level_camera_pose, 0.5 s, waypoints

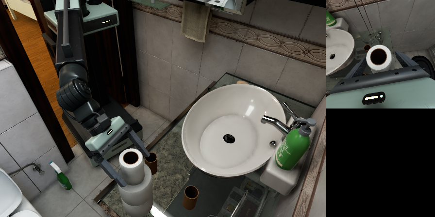R -78 559 337, 56 75 -34, -53 0 -85, 100. Camera 809, 1 69 72, 100 -1 0
R481640334556575466447500415100

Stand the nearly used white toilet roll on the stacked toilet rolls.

R476640337
